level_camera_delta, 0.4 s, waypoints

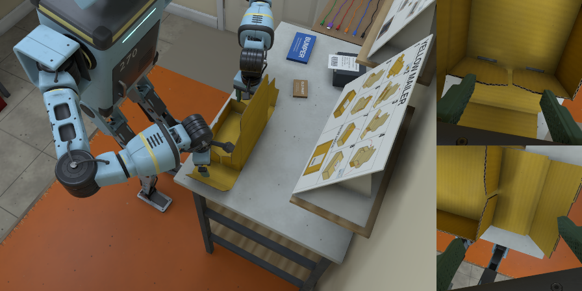R -81 1008 604, 6 98 21, -4 21 -98, 110. L 69 1050 851, 0 100 1, -89 0 46, 77. Base. Camera 1951, -4 84 54, 100 4 0

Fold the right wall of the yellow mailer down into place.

R500526472514546502500 L501514499500501502501 B499500500
